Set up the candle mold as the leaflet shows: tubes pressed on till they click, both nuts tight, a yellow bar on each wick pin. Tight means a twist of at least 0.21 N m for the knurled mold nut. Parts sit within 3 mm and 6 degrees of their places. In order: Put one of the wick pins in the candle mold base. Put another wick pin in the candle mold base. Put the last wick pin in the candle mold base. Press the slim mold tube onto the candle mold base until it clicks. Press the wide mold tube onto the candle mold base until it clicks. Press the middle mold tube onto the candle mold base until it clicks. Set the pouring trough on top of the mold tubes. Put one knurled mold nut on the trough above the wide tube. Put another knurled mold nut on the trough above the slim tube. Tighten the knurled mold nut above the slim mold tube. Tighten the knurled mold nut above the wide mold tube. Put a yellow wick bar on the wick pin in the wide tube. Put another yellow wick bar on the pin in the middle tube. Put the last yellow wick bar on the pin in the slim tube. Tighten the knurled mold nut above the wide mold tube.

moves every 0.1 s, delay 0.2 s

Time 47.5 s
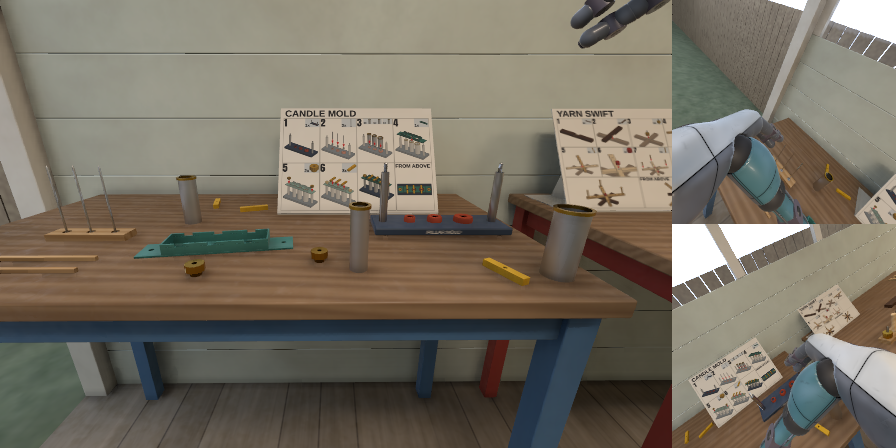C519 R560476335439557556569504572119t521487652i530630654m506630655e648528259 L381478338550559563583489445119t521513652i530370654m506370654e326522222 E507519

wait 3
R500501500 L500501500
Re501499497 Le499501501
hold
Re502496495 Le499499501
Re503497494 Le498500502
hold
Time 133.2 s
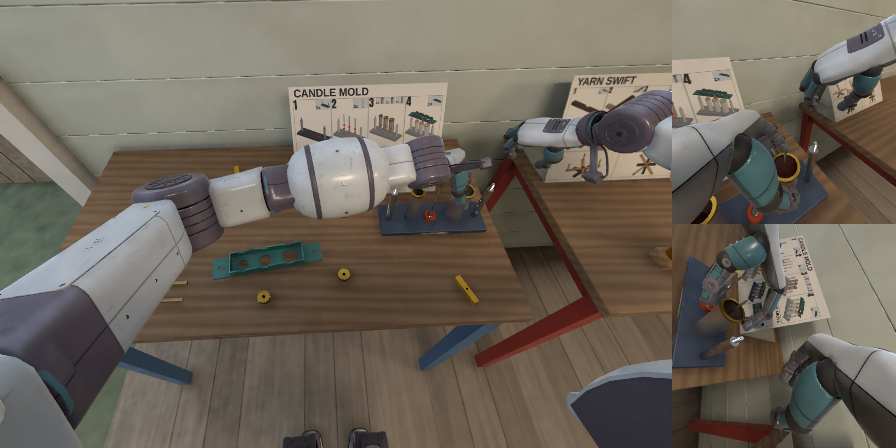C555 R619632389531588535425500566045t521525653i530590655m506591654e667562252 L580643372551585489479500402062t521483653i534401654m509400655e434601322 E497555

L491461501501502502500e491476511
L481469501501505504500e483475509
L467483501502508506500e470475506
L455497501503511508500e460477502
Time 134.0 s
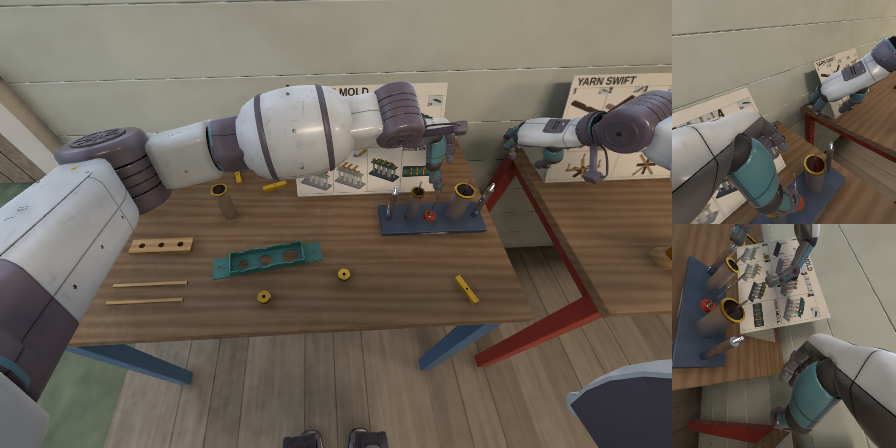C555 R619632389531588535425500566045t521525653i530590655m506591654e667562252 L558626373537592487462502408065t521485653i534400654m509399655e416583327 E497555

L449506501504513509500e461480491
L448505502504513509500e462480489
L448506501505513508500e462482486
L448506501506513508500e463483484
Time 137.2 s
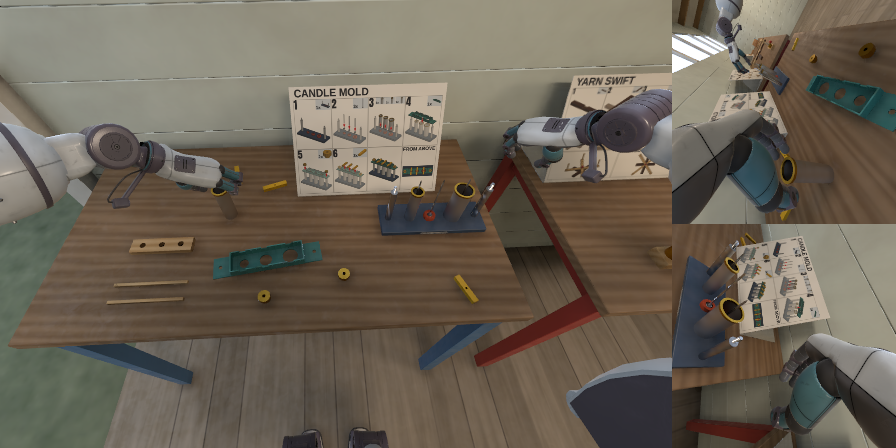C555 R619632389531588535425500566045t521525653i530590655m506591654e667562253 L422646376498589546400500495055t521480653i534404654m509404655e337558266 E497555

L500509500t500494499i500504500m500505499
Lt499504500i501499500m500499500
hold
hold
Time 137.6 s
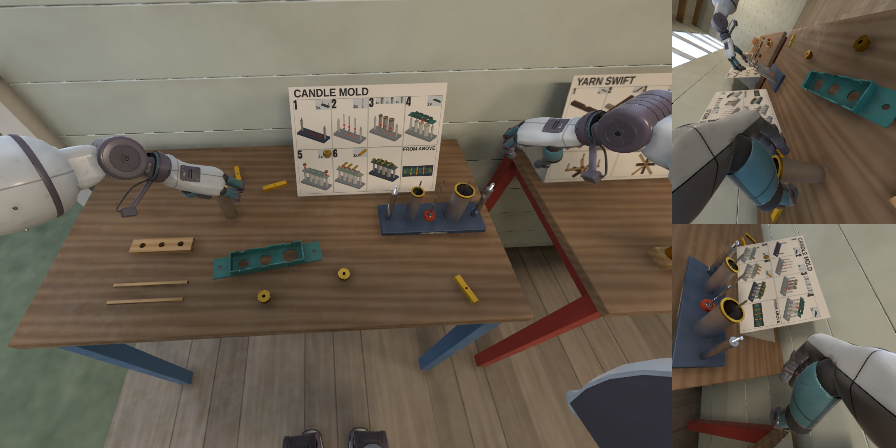C555 R619633389531588535425500566045t521525653i530590655m506591654e667562253 L422652376497589546400500494047t522475653i533407654m509407654e338560267 E497555

Lt500499500i500502500m500501500
L500499500t500495500i500505500m500504500
hold
Lt500496500i500504500m500504500
Lt500497500i500504500m500504500
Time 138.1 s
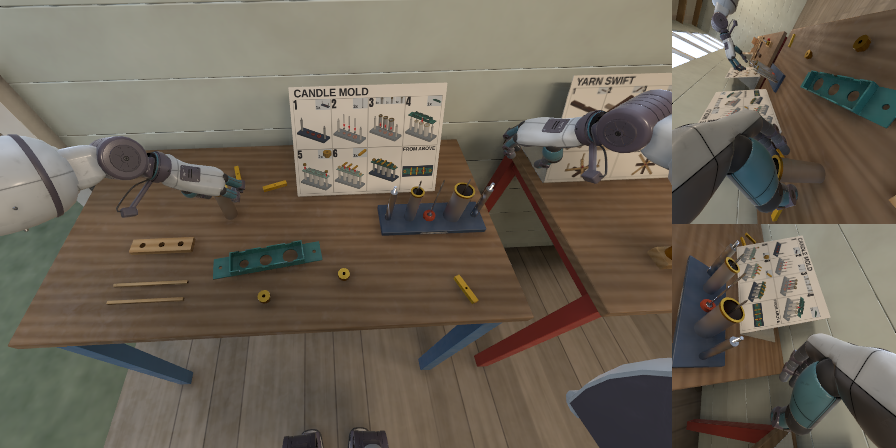C555 R619633389531588535425500566045t521525653i530590655m506591654e667562253 L422652376497589546400500494050t521477653i534407654m509406654e338560267 E497555

Lt500497500i500504500m500504500
Lt500497500i500504500m500504500
Lt500497500i500504500m500504500
Lt500497500i500504500m500504500
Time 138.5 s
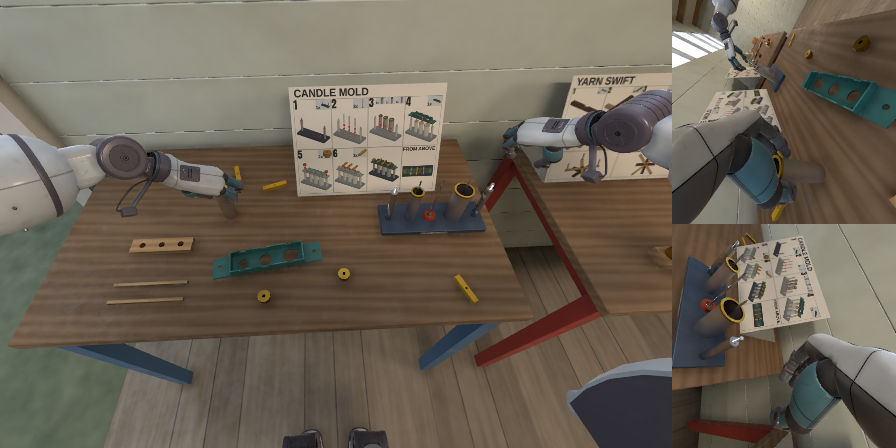C555 R619633389531588535425500566045t521525653i530590655m506591654e667562253 L422652376497589546400500494038t521472653i534413654m509412654e338560267 E497555

L500498500t500496500i500504500m500504500
L500491500i499501500m500501500
L500483500t501485496i499506498m500505498
L500479500t502475493i498511497m499510496
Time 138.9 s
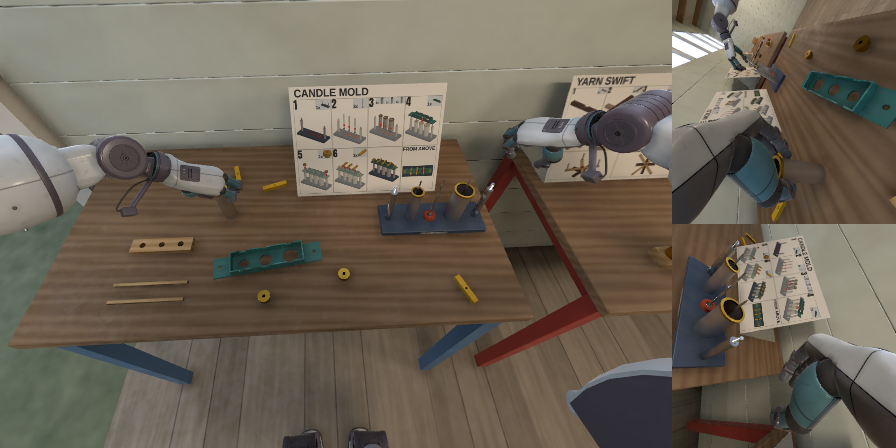C555 R619633389531588535425500566045t521525653i530590655m506591654e667562253 L422652376497589546400500494033t521470653i534417655m509416654e338560267 E497555

L500481500t502472491i498514496m499512495
L500489500t502473492i498515496m499514495
Li498516496m500514495
hold
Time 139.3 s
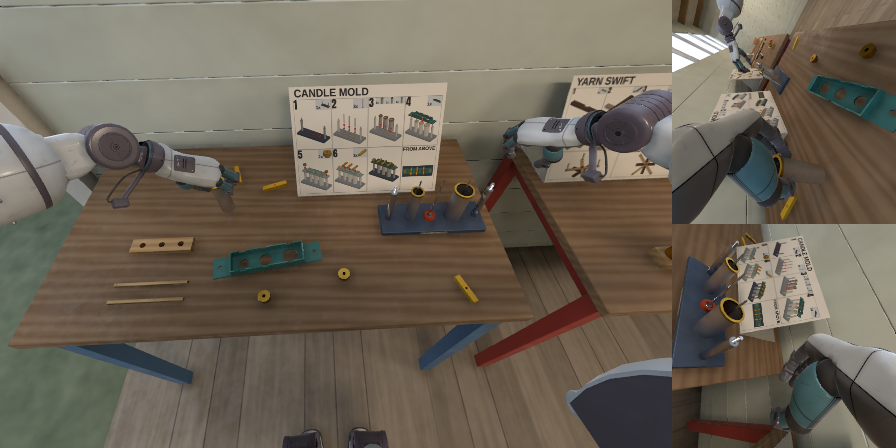C555 R619633389531588535425500566045t521525653i530590655m506591654e667562253 L422644376497589546400500494029t522466653i534417654m508417654e337558265 E497555

Li498515496
L502498500500501500500
L511493499500503500500e502496507
L522487499500506500500e504495512
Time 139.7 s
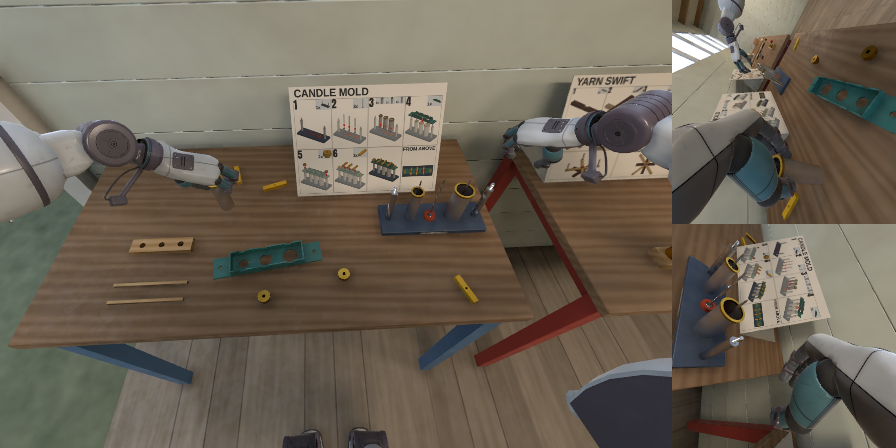C555 R619633389531588535425500566045t521525653i530590655m506591654e667562253 L422643376497589546400500494029t522467653i534418655m509417654e337557265 E497555

L534481499499510500500e508497519
L542476499499512500500e511498523
L545475499499513500500e513498527
L547474499499514500500e515497529
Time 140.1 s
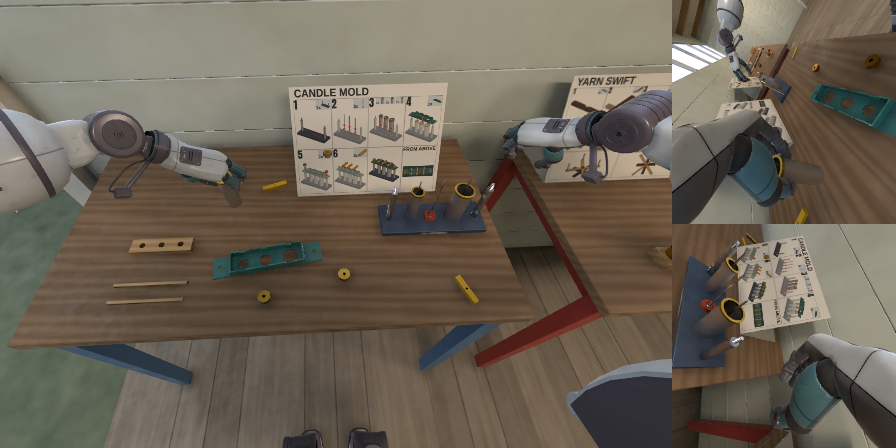C555 R619632389531588535425500566045t521525653i530590655m506591654e667562253 L431637375502589545400500503029t522467653i534418655m509417654e338556269 E497555

L548475499499514500500e518497531
L548474500499514500500e520496532
L548479499499514500500e522498534
L550482498499514500500e525499535
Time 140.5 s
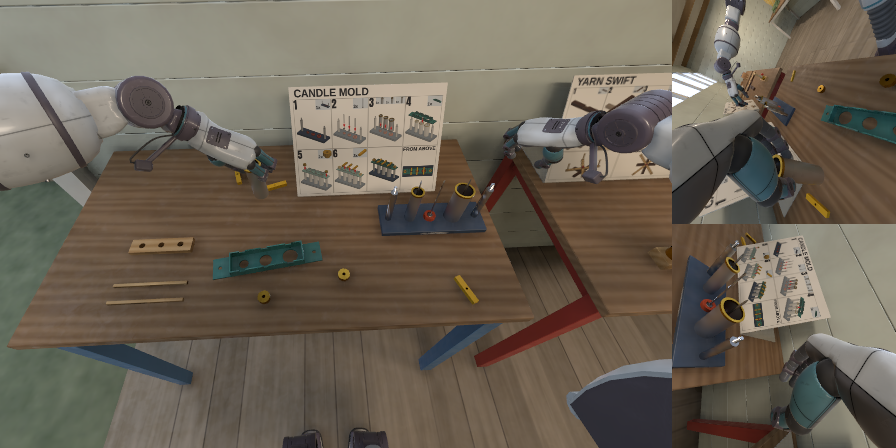C555 R619632389531588535425500566045t521525653i530590655m506591654e667562253 L452626375510589544403500523029t522467653i534418655m509417654e345555281 E497555

L551483499499514500500e528499536
L552484499499513500500e531499536
L552489499499513501500e534501536
L553488499500514500500e537500536
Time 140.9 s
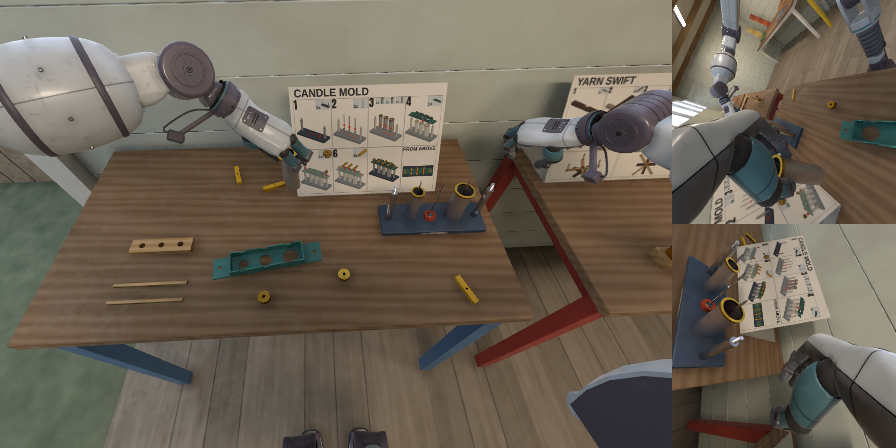C555 R619632389531588535425500566045t521525653i530590655m506591654e667562252 L474618374519590539410500543029t522467653i534418655m509417654e356553297 E497555

L553489499500514500500e540499534
L552491499500514500500e542500533
L553489499500513500500e545500532
L553490499499513501500e547500531
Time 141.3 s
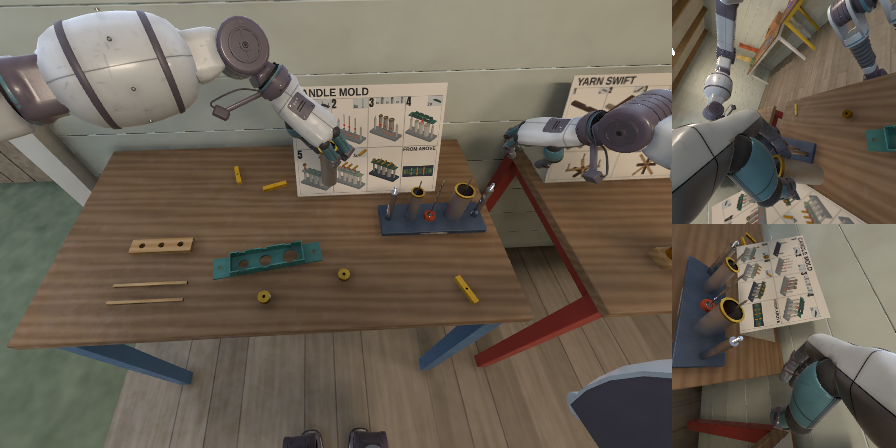C555 R619633389531588535425500566045t521525653i530590655m506591654e667562253 L497613373526590534421500561029t522467653i534418655m509417654e372554312 E497555

L553490499500514501500e550499529
L553490499500514500500e552498526
L553489499500513500500e554498523
L553489499500513500500e557498521
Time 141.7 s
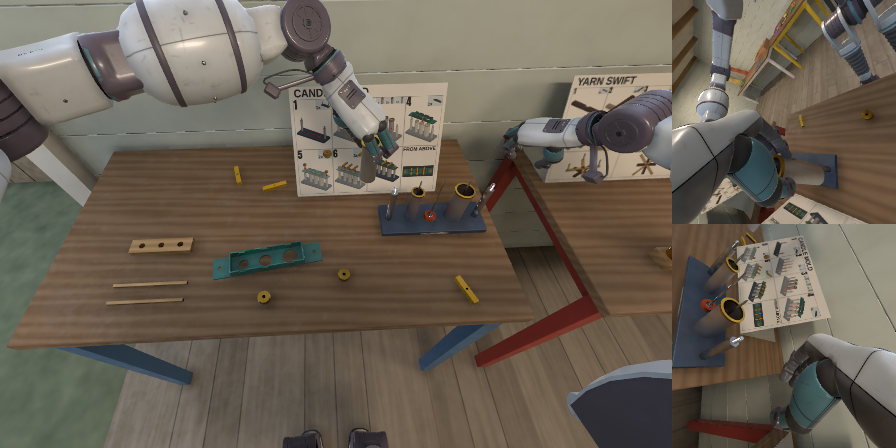C555 R619632389531588535425500566045t521525653i530590655m506591654e667562252 L520608372531591527435500576029t522467653i534418655m509417654e392553325 E497555

L554490499500513500500e559497518
L554490499500513501500e561496516
L552492499500513501500e562496512
L547496499500512500500e558498508
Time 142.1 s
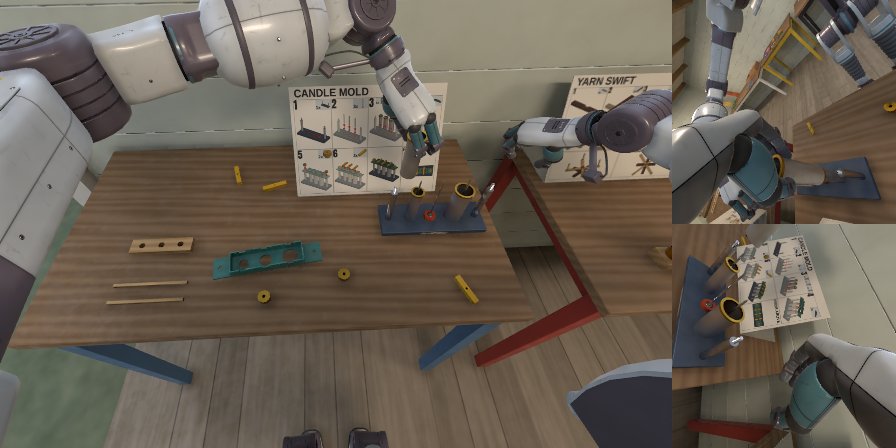C555 R619632389531588535425500566045t521525653i530590655m506591654e667562253 L544604372536591519452501588029t522467653i534418655m509417654e417553335 E497555

L532505500501508500500e539502503
L515515500501503500500e520507501
L503513500
L499503500
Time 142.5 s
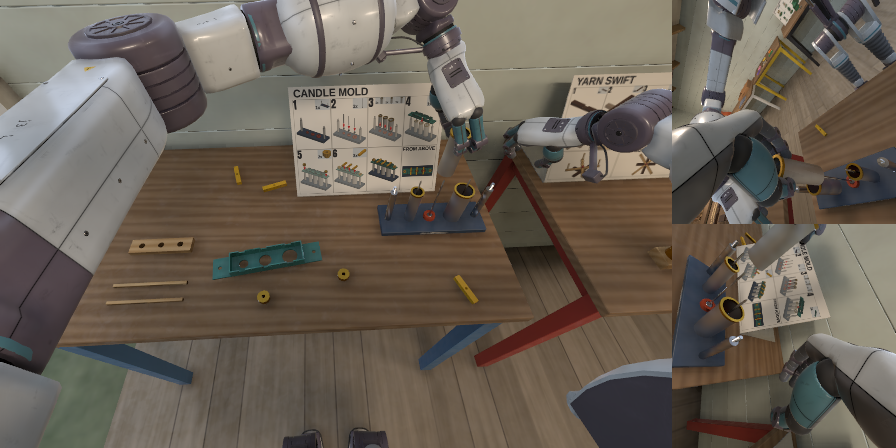C555 R619632389531588535425500566045t521525653i530590655m506591654e667562253 L562602371538591513467501594029t522467653i534418655m509417654e440552338 E497555

hold
hold
L501501500500501500500
hold
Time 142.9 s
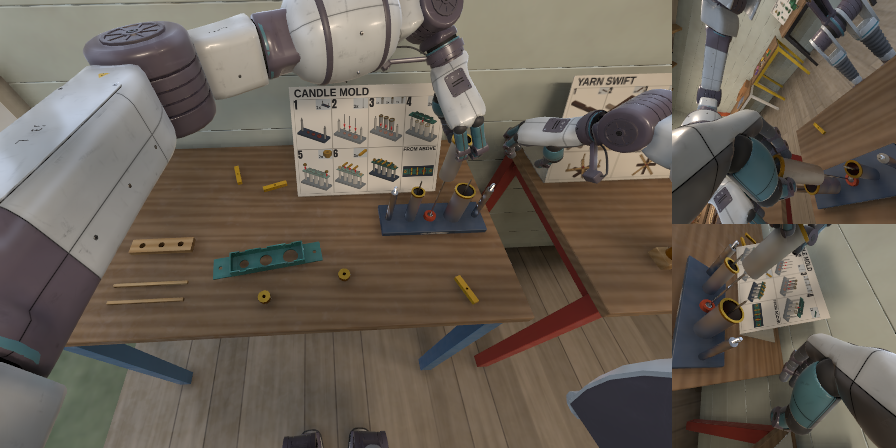C555 R619632389531588535425500566045t521525653i530590655m506591654e667562252 L564606371538591513468500595029t522467653i534418655m509417654e442554338 E497555

L500506500
L500516500499499501500
L500527500
L500534500e502516498
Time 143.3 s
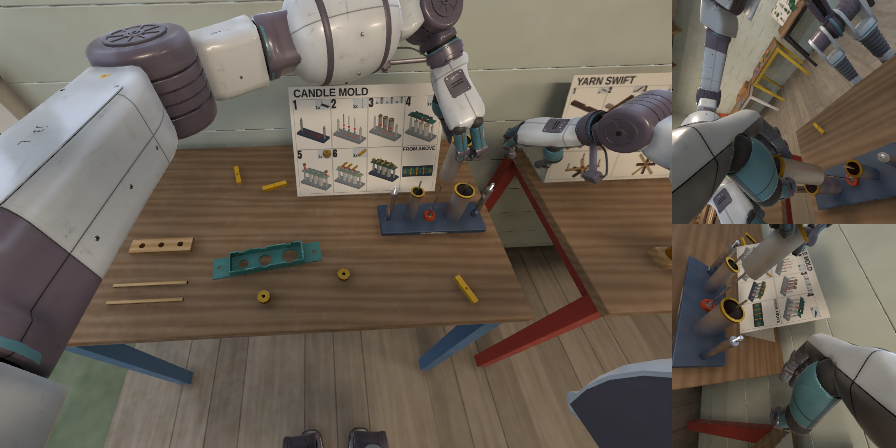C555 R619633389531588535425500566045t521525653i530590655m506591654e667562253 L564607371539591512469500595029t522467653i534418655m509417654e442554338 E497555

L500538500e502517498
L500539500e503519497
L500540500e503521496
L500538500e504520496
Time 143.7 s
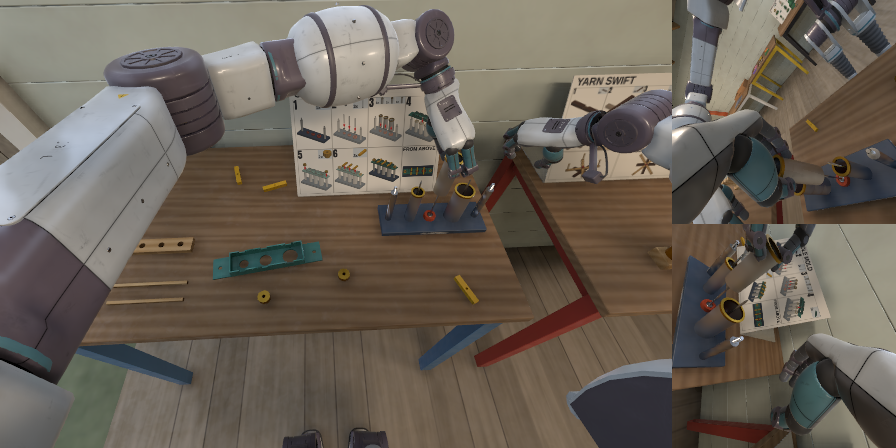C555 R619633389531588535425500566045t521525653i530590655m506591654e667562252 L564619371538592512468501595029t522467653i534418655m509417654e443561337 E497555

L500534500e504518496
L500527500t501473492m499513496e503514496
L500517500e502508497
hold
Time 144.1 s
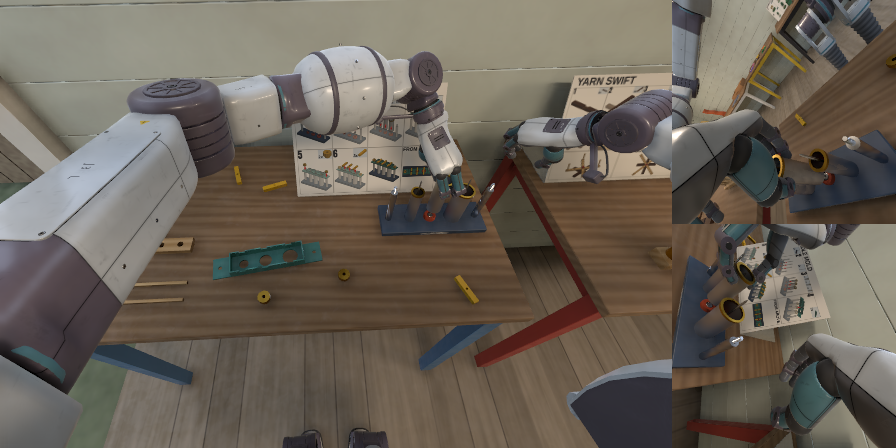C555 R619632389531588535425500566045t521525653i530590655m506591654e667562252 L564636371538592512468501595029t522467653i534418655m509417654e445570336 E497555

hold
L500500499
hold
L500500500
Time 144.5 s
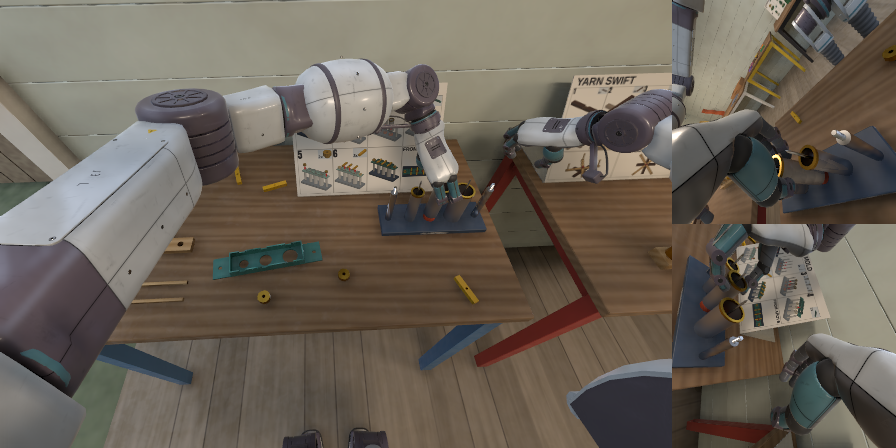C555 R619632389531588535425500566045t521525653i530590655m506591654e667562252 L564642371538592512468501595029t521467653i534418655m508417654e446573335 E497555

hold
L499501501500500499500
L498503501500500498500
L498506500499500498500
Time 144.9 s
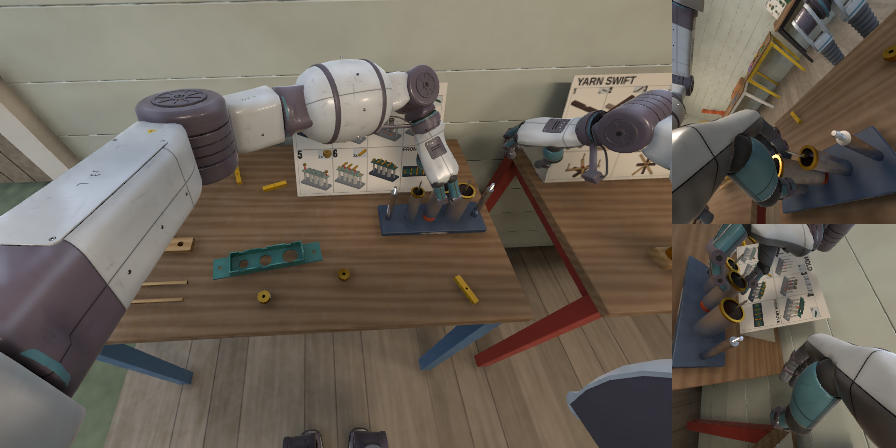C555 R619632389531588535425500566045t521525653i530590655m506591654e667562252 L564642371538592512468501595029t521467653i534418655m508417654e446573335 E497555

L499508500
L500506500
L501502499
hold
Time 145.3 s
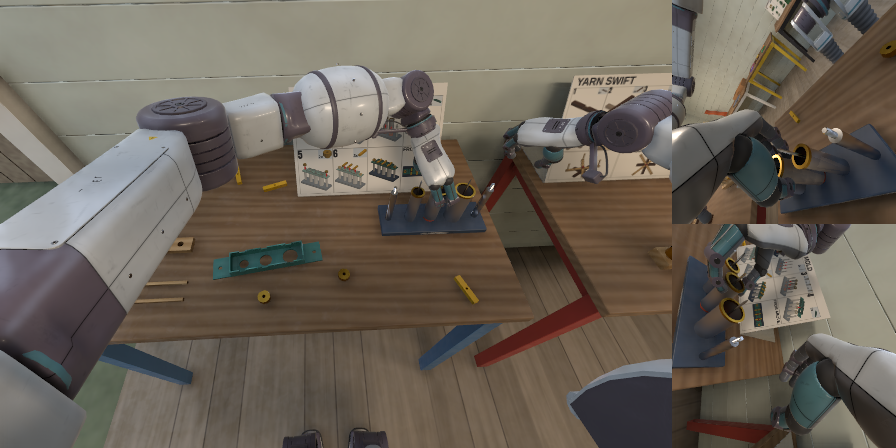C555 R619632389531588535425500566045t521525653i530590655m506591654e667562252 L564645371540591511468502595029t521467653i534418655m508417654e445575334 E497555

hold
L500504500
L500508500
L500510500
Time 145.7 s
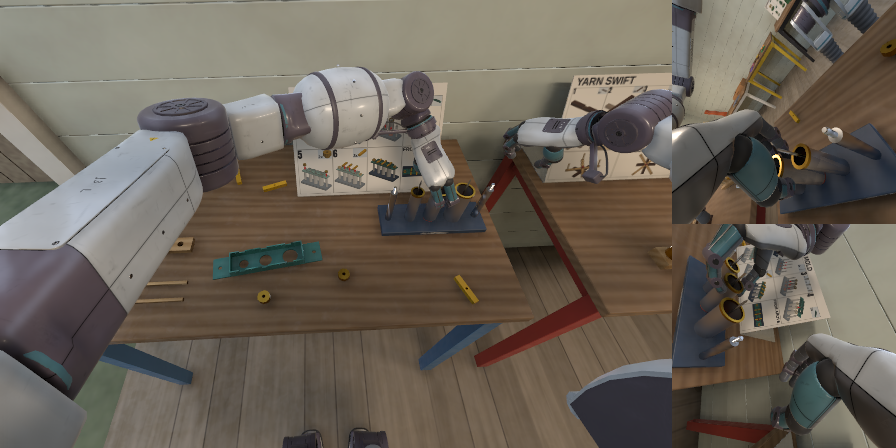C555 R619632389531588535425500566045t521525653i530590655m506591654e667562253 L564646371540591511468502595029t521467653i534418655m508417654e445575334 E497555

L500510500
L500510500
Lt504472491i499514496m500513495
hold
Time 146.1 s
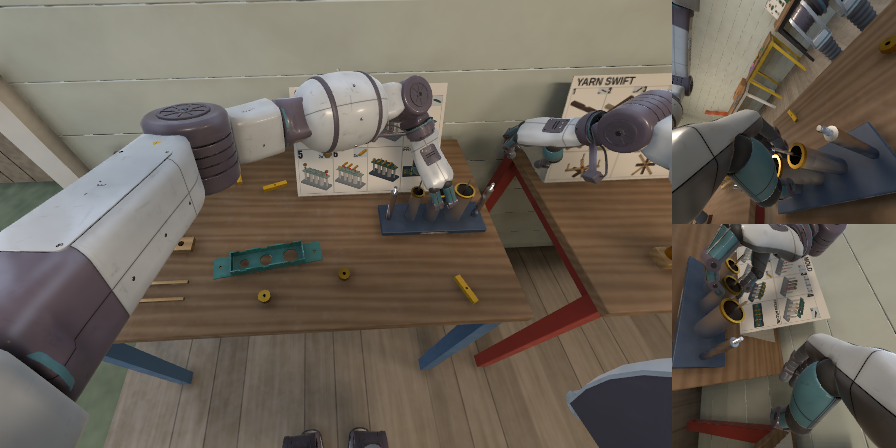C555 R619632389531588535425500566045t521525653i530590655m506591654e667562253 L564647372540591512468502595028t520467653i533418654m508418654e446577334 E497555

hold
L500503500
L500498500500500500500e498496502
L500498500
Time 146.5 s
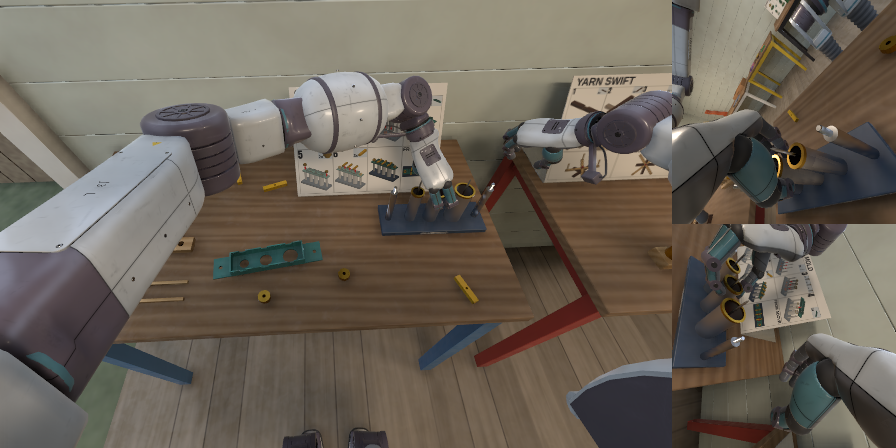C555 R619633389531588535425500566045t521525653i530590655m506591654e667562253 L564647371540591511468502595028t520467653i534419654m508418654e446577334 E497555

hold
hold
hold
L500499500t502479494i498510497m500510496
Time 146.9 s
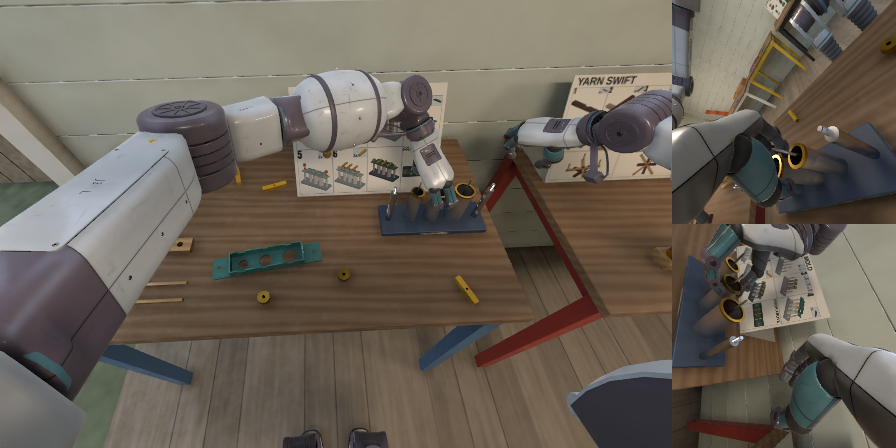C555 R619632389531588535425500566045t521525653i530590655m506591654e667562252 L564647371540591511468502595028t520467653i534419654m508418654e445576334 E497555

Lt501493498i499503499m500503499
Lt500501500i500499500m500499500
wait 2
Lt500501500i500499500m500499500
Lt500502500i500497500m500497500
Lt500506500i500492500m500493500
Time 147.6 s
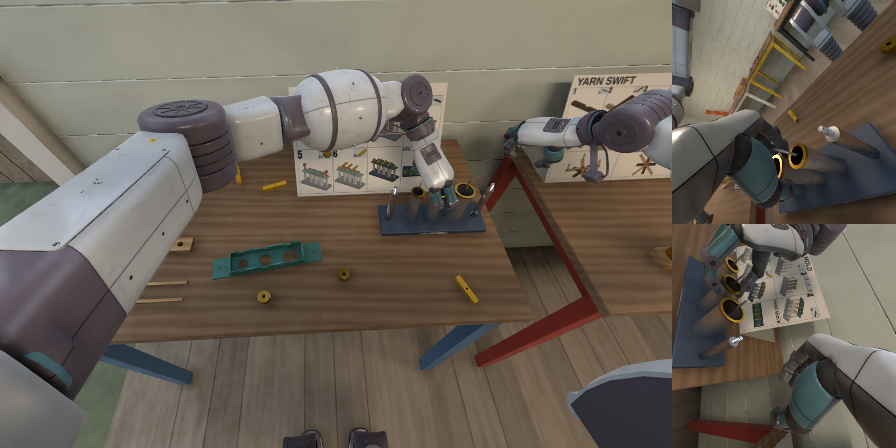C555 R619632389531588535425500566045t521525653i530590655m506591654e667562252 L564647371540591512468502595033t521469653i535417655m508416654e445576334 E497555

Lt500508500i499491500m500491500
Lt501506500m500494500
hold
hold
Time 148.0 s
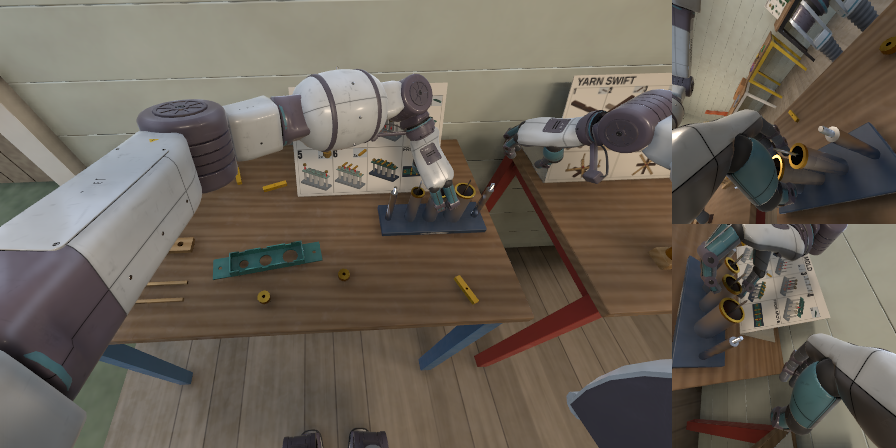C555 R619632389531588535425500566045t521525653i530590655m506591654e667562252 L564646371540591511468502595048t521476653i534408655m509407654e445576334 E497555

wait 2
L500488500t500502500i500499500m500499500
L500475500t500505500i500495500m500495500
L500463500t500508500i500492500m500492500e495480505
L498461499t500510500i500490500m500490500e493478505
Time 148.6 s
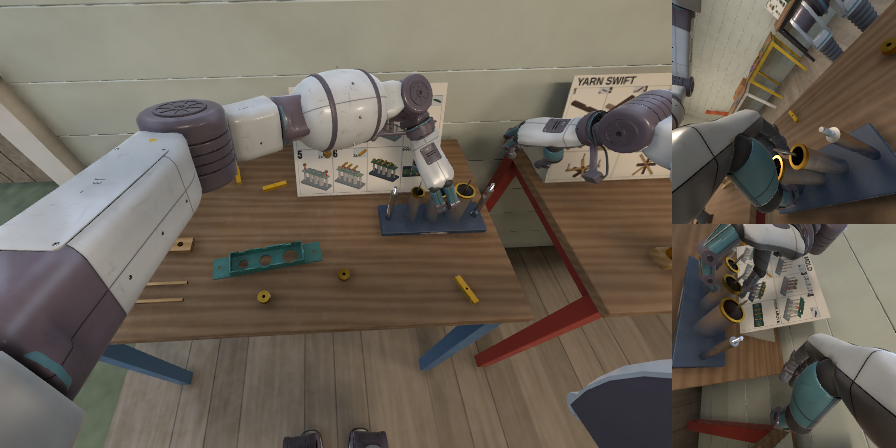C555 R619633389531588535425500566045t521525653i530590655m506591654e667562252 L564645371540591511468502595051t521478653i534406655m509406654e445575334 E497555

L490464498t500508500i500492500m500492500e485480504
L478475494499501501500e476486502
L464491490499502502500e465494499
L454505488499502502500t500501500e457501495
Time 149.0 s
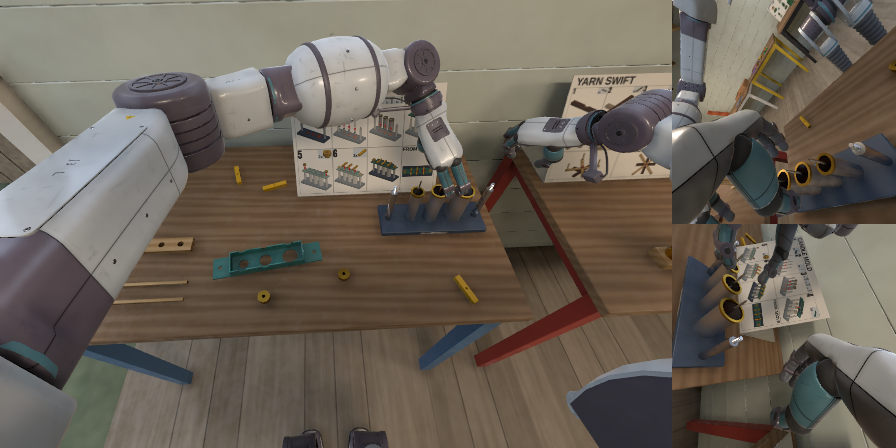C555 R619632389531588535425500566045t521525653i530590655m506591654e667562253 L563630371540591512468502595069t521487653i534397655m509397654e440567336 E497555

L449513487499501502500e454505491
L449514486499502502500e455504489
L449514485499502503500e457503488
L450515485498502503500e458503487
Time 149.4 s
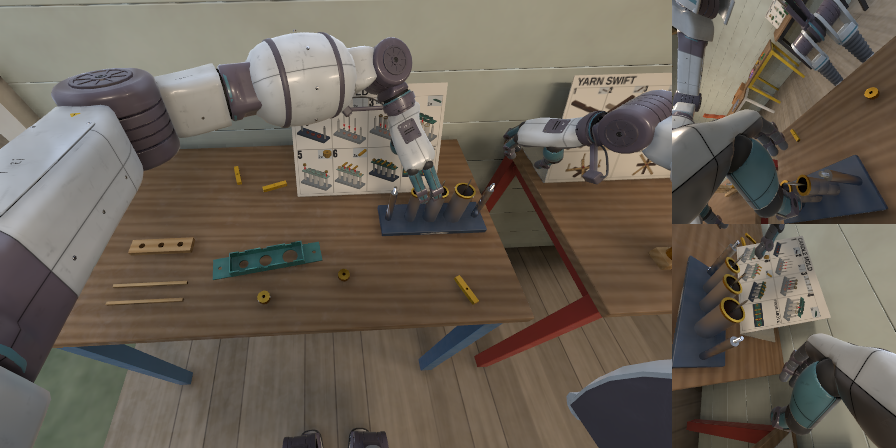C555 R619632389531588535425500566045t521525653i530590655m506591654e667562252 L544629366538592511469501595075t521490653i534394655m509394654e423566334 E497555

L450514486498502503500e459502486
L450514486499502503500e461502484
L449514486499502503500e461502482
L449514486499502503500e462500481
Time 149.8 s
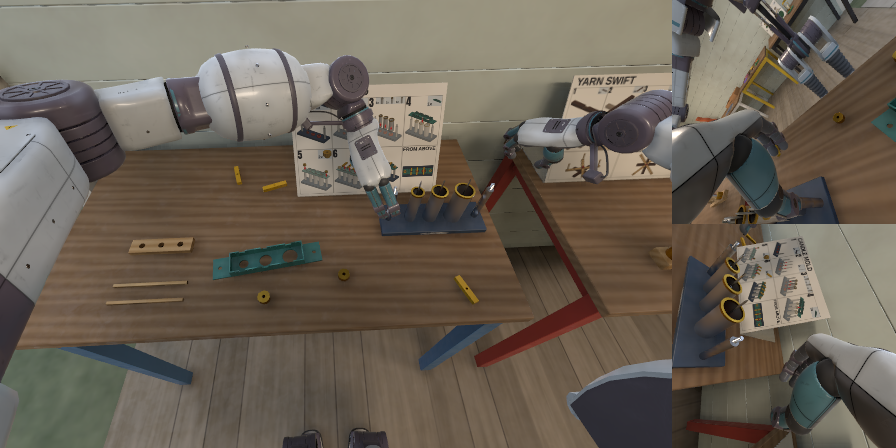C555 R619632389531588535425500566045t521525653i530590655m506591654e667562252 L525634360535593509472501596076t521490653i534394655m509394654e404566329 E497555

L450515485e464500480
L451514486499502502500e465500479
L450514486499502503500e467500479
L450517486499502503500e469500478
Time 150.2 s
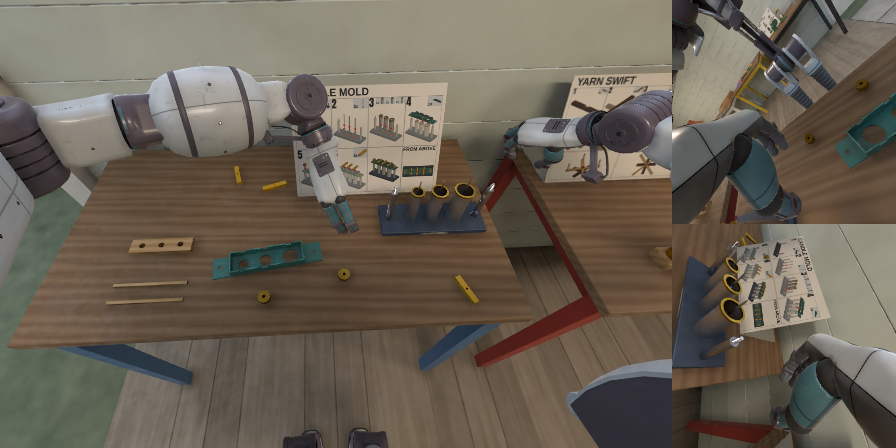C555 R619632389531588535425500566045t521525653i530590655m506591654e667562252 L503640354532594508474500597076t521490653i534394655m509394654e387567320 E497555

L451517486499502503500e470500477
L452517487499501503500e472500477
L452520485499501503500e474501477
L452520486499502503500e475500477
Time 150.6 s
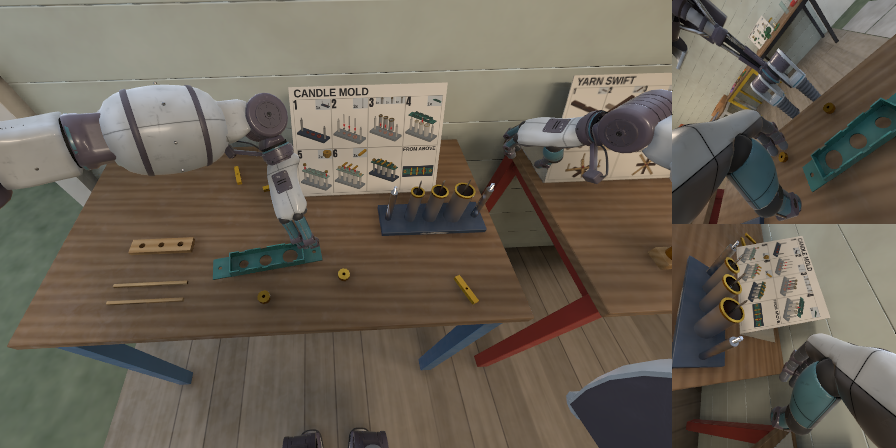C555 R619632389531588535425500566045t521525653i530590655m506591654e667562252 L478647347529595507477500597076t521490653i534394655m509394654e372567310 E497555

L454518488499502503500e478499478
L457519488499501503500e480500479
L465515490500501503500e484499483
L475511493
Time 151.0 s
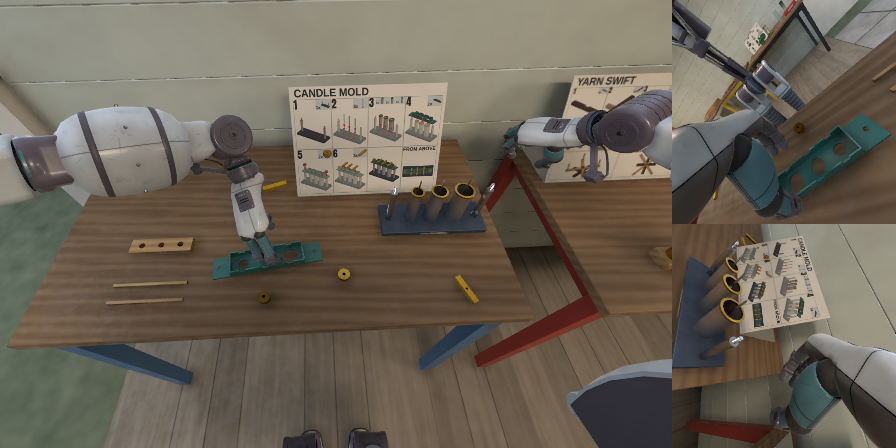C555 R619632389531588535425500566045t521525653i530590655m506591654e667562252 L458656341526596505479500598076t521490653i534394655m509394654e361567299 E497555

L488505497
hold
hold
hold
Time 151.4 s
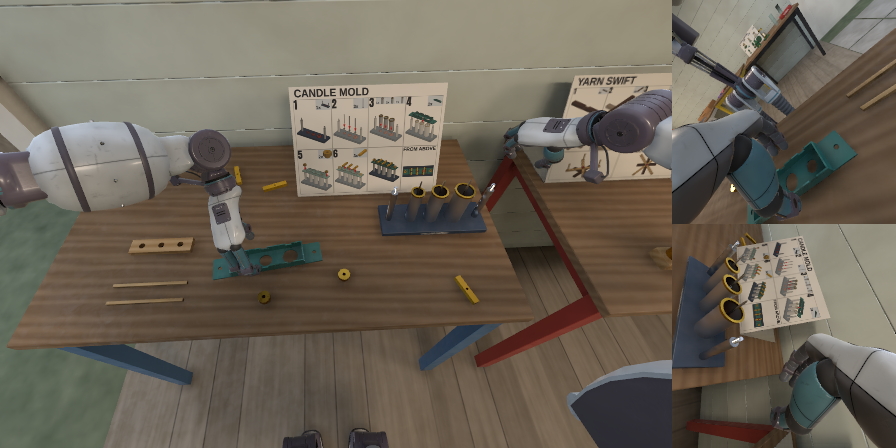C555 R619632389531588535425500566045t521525653i530590655m506591654e667562252 L446661338524597505480500598076t521490653i534394655m509394654e356567293 E497555

L500500500
L499504500t500496500i500503500m500503500
L499513499t500495500i500501500m500502500
L500519499t501486500i500506500m500506499
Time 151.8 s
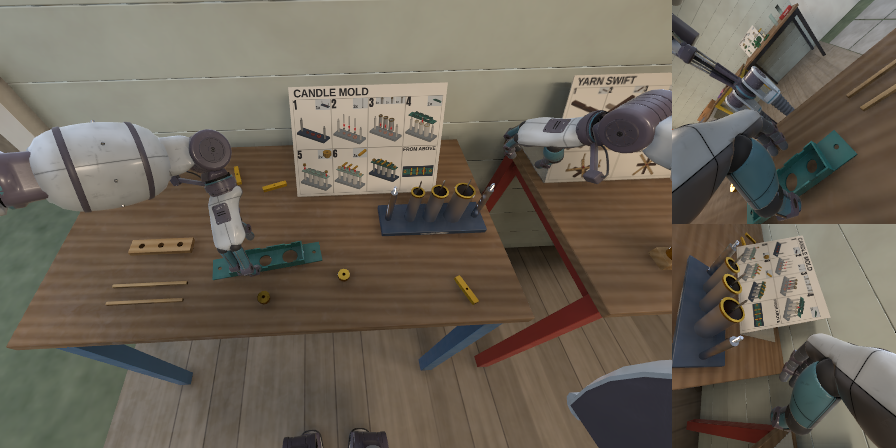C555 R619632389531588535425500566045t521525653i530590655m506591654e667562252 L446661337523597505480500598076t521490653i534394655m509394654e355567293 E497555

L500520500t500499500i500502500m500502500
L500515500t500494500i500504500m500504500
Lt500505500i500499500m500499501
Lt500504500
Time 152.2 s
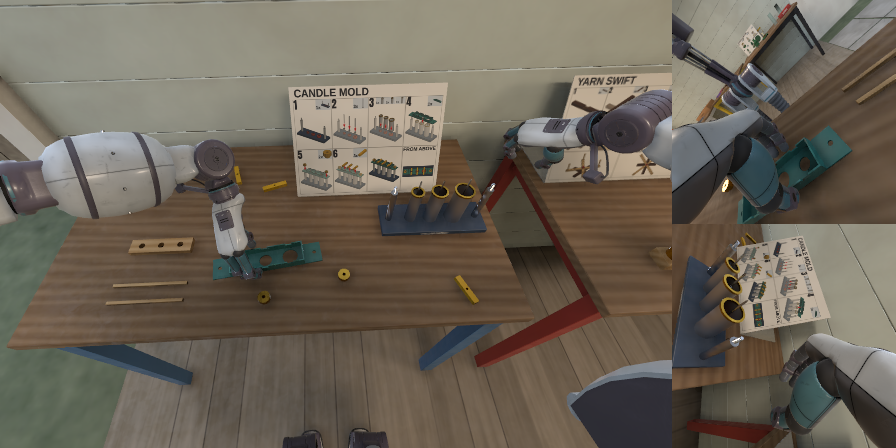C555 R619632389531588535425500566045t521525653i530590655m506591654e667562252 L446667337523597505480500598062t522481653i534398655m509399654e357570293 E497555

hold
hold
Lt500495500i500504500m500504500
Li500505500m500505500
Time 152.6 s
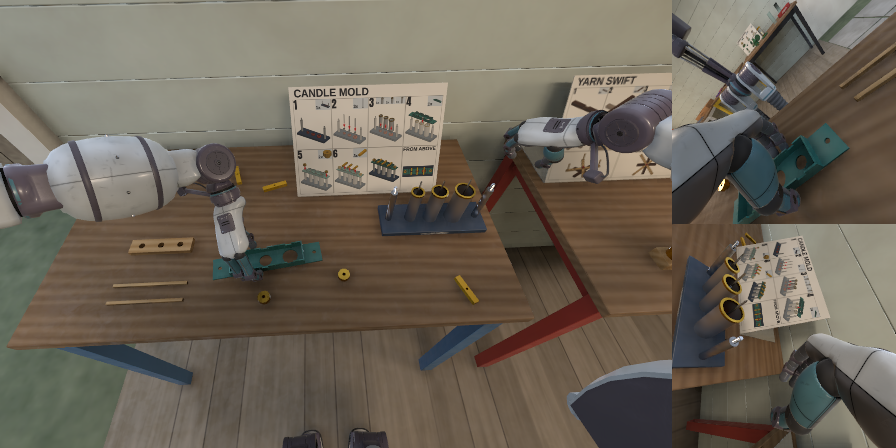C555 R619632389531588535425500566045t521525653i530590655m506591654e667562252 L446669337523597505480500598067t521486653i534398655m509398655e357571294 E497555

L500499500t500495500i500505500m500506500
Lt500496500i500505500m500506500
Lt500496500i500505500m500506500
Lt500501500i500506500m500500499
